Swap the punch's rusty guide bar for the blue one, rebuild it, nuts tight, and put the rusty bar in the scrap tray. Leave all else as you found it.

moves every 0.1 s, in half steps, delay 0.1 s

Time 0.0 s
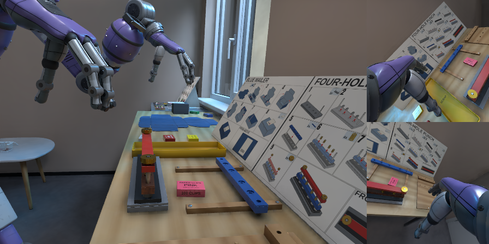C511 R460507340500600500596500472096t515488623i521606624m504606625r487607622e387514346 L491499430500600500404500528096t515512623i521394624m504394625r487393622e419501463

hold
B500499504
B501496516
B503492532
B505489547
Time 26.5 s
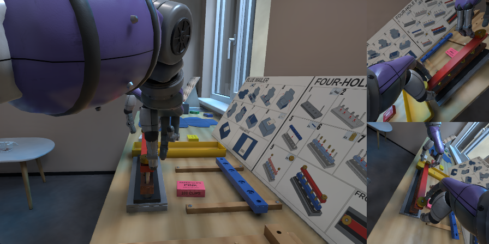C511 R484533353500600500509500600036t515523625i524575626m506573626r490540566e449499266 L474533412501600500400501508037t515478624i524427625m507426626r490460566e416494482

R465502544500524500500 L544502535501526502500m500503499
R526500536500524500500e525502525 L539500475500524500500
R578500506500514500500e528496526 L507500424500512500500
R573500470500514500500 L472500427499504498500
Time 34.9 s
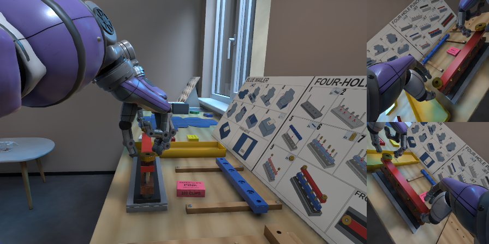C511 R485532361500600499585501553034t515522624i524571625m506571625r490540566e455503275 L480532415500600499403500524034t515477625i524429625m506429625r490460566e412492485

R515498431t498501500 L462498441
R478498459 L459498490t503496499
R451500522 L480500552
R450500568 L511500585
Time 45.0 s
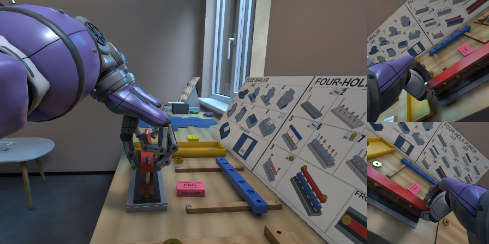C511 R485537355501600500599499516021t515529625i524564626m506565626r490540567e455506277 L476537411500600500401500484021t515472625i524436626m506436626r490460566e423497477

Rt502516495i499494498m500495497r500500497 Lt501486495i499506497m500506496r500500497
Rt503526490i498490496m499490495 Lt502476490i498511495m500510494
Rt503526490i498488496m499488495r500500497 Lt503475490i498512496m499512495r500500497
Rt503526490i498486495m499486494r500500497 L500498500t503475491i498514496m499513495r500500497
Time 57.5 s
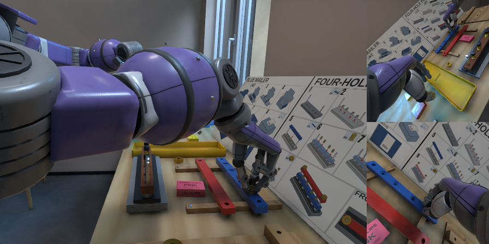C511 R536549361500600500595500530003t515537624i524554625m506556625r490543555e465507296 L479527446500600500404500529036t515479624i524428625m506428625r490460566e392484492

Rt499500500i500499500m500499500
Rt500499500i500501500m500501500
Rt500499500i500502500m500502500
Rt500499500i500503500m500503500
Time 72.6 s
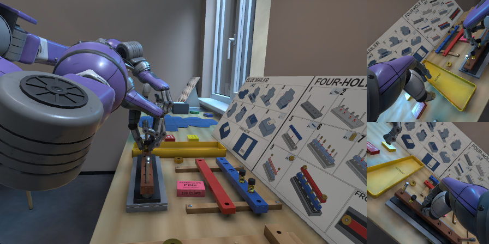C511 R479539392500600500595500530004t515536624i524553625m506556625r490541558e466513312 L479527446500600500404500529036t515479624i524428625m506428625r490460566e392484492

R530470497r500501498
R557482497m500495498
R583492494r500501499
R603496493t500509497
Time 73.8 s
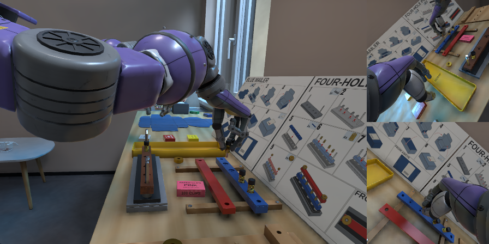C511 R530538389499600500595501530003t515536624i524553624m507556625r490543556e471501316 L479527446500600501404500529036t515479624i524428625m506428625r490460566e392484492

R509530500
R501512502
hold
hold
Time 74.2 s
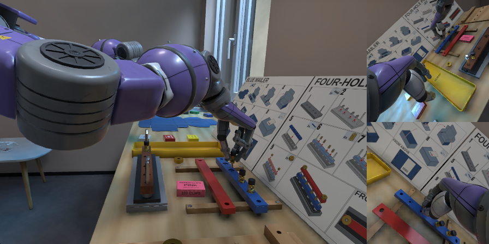C511 R532544389500600500595500530003t515536624i524553624m507556625r490543556e470504317 L479527446500600500404500529036t515479624i524428625m506428625r490460566e392484492

hold
R500504500
R500508500
R500514500
R500518500
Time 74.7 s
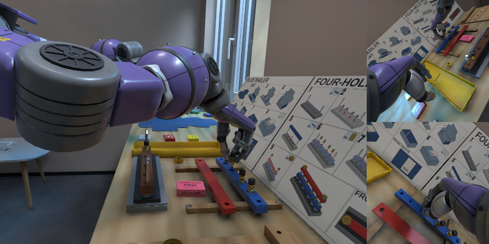C511 R532545389500600500595500530003t515536624i524553624m507556625r490543556e470504317 L479527446500600500404500529036t515479624i524428625m506428625r490460566e392484492

R500520500
R500518500i499497499m499494497
hold
R500504500
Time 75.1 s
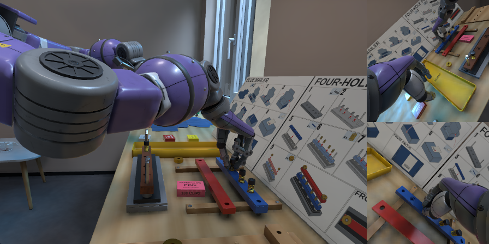C511 R532549389500600500595500530003t515536624i524553625m506556625r490543556e469506317 L479527446500600500404500529036t515479624i524428625m506428625r490460566e392484492

hold
hold
hold
hold
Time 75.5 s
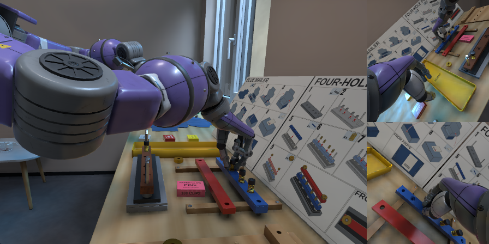C511 R532549389500600500595500530003t515536624i524553625m506556625r490543556e469506317 L479527446500600500404500529036t515479624i524428625m506428625r490460566e392484492

Rt500505499i499498500m500497499
Rt500499500i500499500m500499500
Ri500501500m500501500
Rt500499500i500502500m500502500
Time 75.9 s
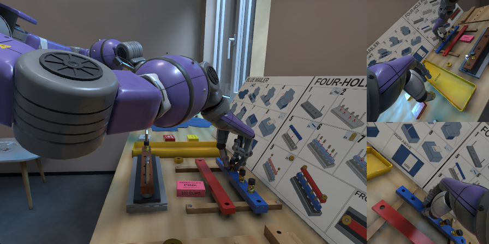C511 R532549389500600500595500530005t515535625i524553625m506557625r490543556e469506317 L479527446500600500404500529036t515479624i524428625m506428625r490460566e392484492

Rt500499500i500503500m500503500
Rt500498500i500503500m500503500
Rt500494500i500508500m500506500r500499504
Rt500495500i500508500r500498506
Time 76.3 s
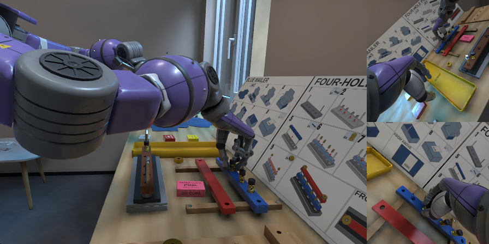C511 R532549389500600500595500530013t515532624i524558625m506561625r490542556e469506317 L479527446500600500404500529036t515479624i524428625m506428625r490460566e392484492

Rt500497500r500497507
Rr500499505
R500496500r500500504
R500490500
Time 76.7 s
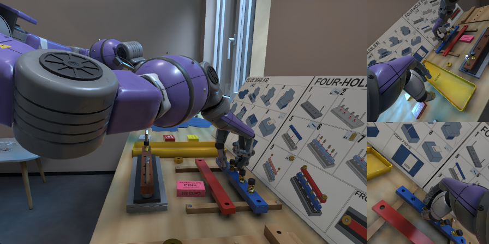C511 R532549389500600500595500530020t515529624i524564625m506565625r490540564e469506317 L479527446500600500404500529036t515479624i524428625m506428625r490460566e392484492

R500476500r500500502
R500460500
R488448502
R466440509e508476489
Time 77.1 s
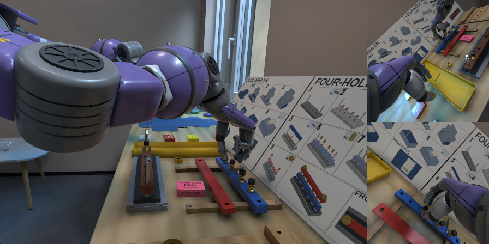C511 R532543389500600500595500530020t515529624i524564625m506565625r490540566e469505317 L479527446500600500404500529036t515479624i524428625m506428625r490460566e392484492

R439452517e504484486
R413470524
R393488530
R385498532
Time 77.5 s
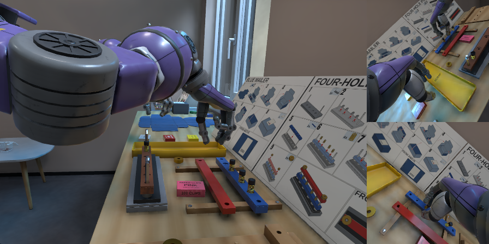C511 R517534392500600500595500530020t515529624i524564625m506565625r490540566e470502315 L479527446500600500404500529036t515479624i524428625m506428625r490460566e392484492

R384500533e496518514
R386502534e496514522
R388502533e496516531
R396502531e497512536
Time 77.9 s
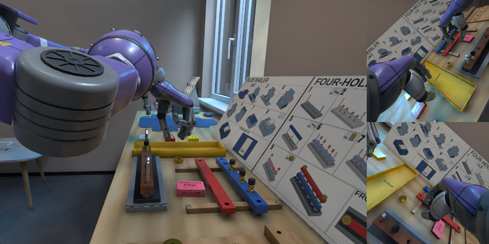C511 R493534399501600500595499530020t515529624i524564625m506565625r490540566e469506317 L479527446500600500404500529036t515479624i524428625m506428625r490460566e392485492

R419506523e502496529
R443510517e507482517
R471510509e506482508
hold
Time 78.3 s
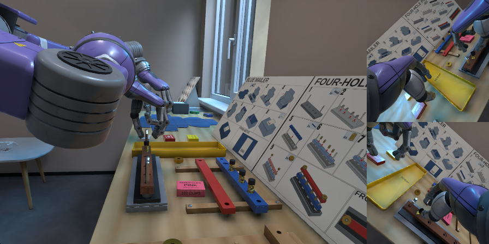C511 R478535402500600500595500530020t515529624i524564625m506565625r490540566e469506322 L479527446500600500404500529036t515479624i524428625m506428625r490460566e392484492

hold
hold
R500510500
R500520500
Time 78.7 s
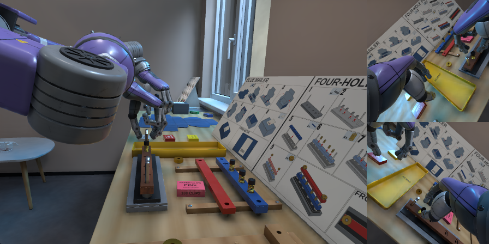C511 R477535403500600500595500530020t515529624i524564625m506565625r490540566e470504323 L479527446500600500404500529036t515479624i524428625m506428625r490460566e392484492

R499528498
R500530500
R500528500
R500520500
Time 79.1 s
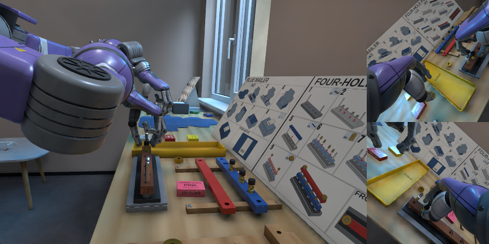C511 R477541403500600500595500530020t515529624i524564625m506565625r490540566e468507322 L479527446500600500404500529036t515479624i524428625m506428625r490460566e392484492

hold
R500504500
hold
Rt500505500i500496500m500495500
hold
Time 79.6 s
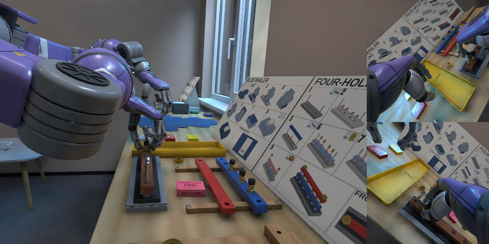C511 R477543403500600500595500530020t515529624i524564625m506565625r490540566e468509322 L479527446500600500404500529036t515479624i524428625m506428625r490460566e392484492

Rt500505500i500496500m500495500
Rt500505500i500495500m500495500
Rt500505500m500495500
Rt500505500i500495500m500495500
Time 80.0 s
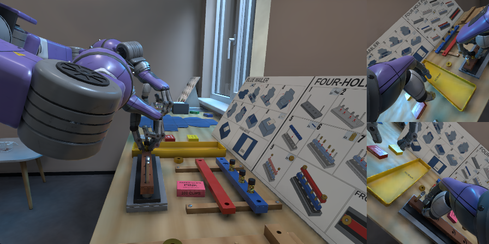C511 R477543403500600500595500530008t515535625i524558625m506558626r490540566e468509322 L479527446500600500404500529036t515479624i524428625m506428625r490460566e392484492

Rt500500499i500495500m500500499
Ri500495500
Rt500505499i499499500m500497499
Rt500510498i499499499m500494499r500500499
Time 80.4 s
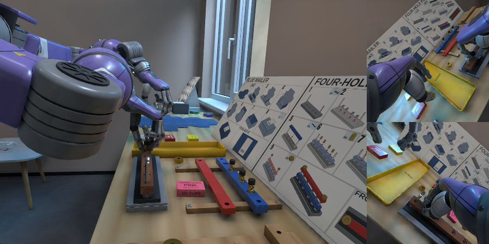C511 R477543403500600500595500530006t515535624i524553626m506558625r490540566e468509322 L479527446500600500404500529036t515479624i524428625m506428625r490460566e392484492

Rt501512497m500493498r500500497
Ri499497499
Rt500510497r500500497
Ri499496498r500500497
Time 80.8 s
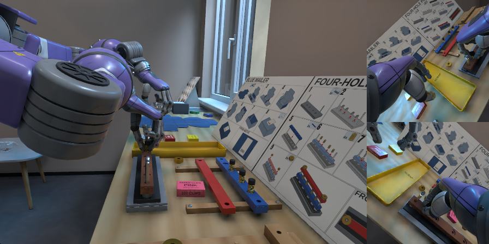C511 R477543403500600500595500530004t516537625i524555626m507557626r490540563e468509322 L479527446500600500404500529036t515479624i524428625m506428625r490460566e392484492

R500498500t499509497
R500494500r500500497
R500488500
R500484500r500501497
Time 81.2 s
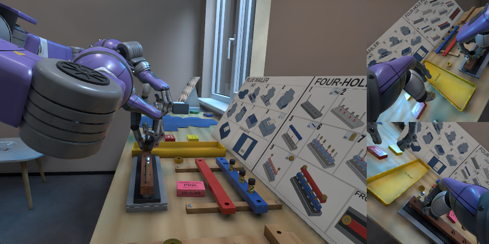C511 R477542403500600500595500530004t516537625i524554625m507557626r490540559e468508322 L479527446500600500404500529036t515479624i524428625m506428625r490460566e392484492

R500476500
R500466500e509478504
R511462499r500501499
R530468497
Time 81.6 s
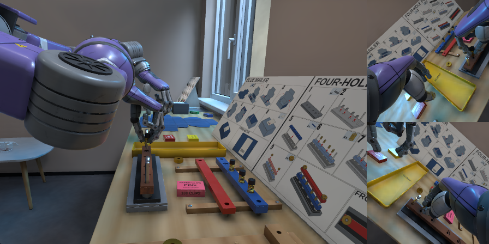C511 R478536403500600500595500530004t516537625i524554625m507557626r490542557e470504322 L479527446500600500404500529036t515479624i524428625m506428625r490460566e392484492

R559480496
R585492493
R603498493
R611500491t500510497m499493497r500501499e506480490
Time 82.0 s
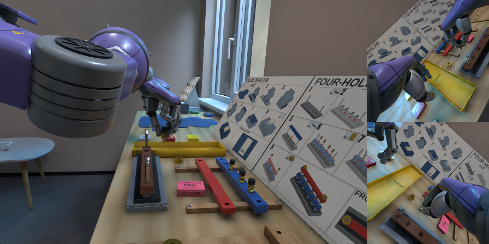C511 R494533402499600500595501530004t516537625i524554625m507557626r490542557e471501320 L479527446500600500404500529036t515479624i524428625m506428625r490460566e392484492

R611500491t500511497i499496499m499492497e507478496
R613500491t500513496m499491496e505482504
R610508493i499495498e503488514
R604522494m500492496e501494522
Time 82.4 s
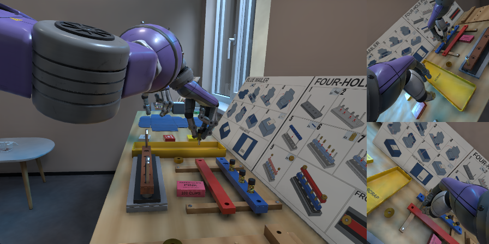C511 R518534400499600500595501530003t516538625i524555625m506556626r490543556e472497322 L479527446500600501404500529036t515479624i524428625m506428625r490460566e392484492

R582538492t499512496e498504522
R554548496
R526546497
R507530501
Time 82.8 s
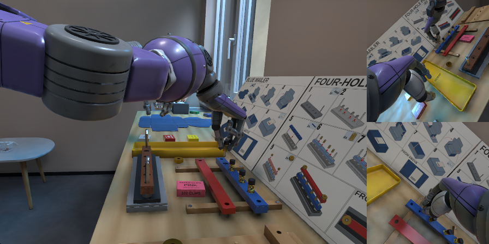C511 R530542400499600500595501530003t516538625i524555625m507556626r490543556e471499326 L479527446500600501404500529036t515479624i524428625m506428625r490460566e392484492

R502514499
R500504500
hold
hold
R500502500
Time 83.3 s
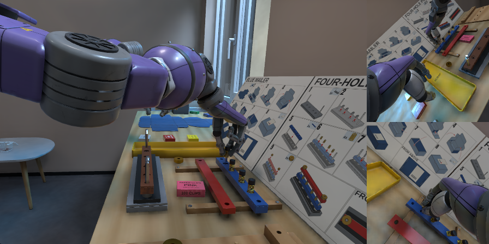C511 R531544400500600500595500530003t516538625i524555625m507556626r490543556e471500326 L479527446500600500404500529036t515479624i524428625m506428625r490460566e392484492

R500506500
R500514500
R500518500
R500520500
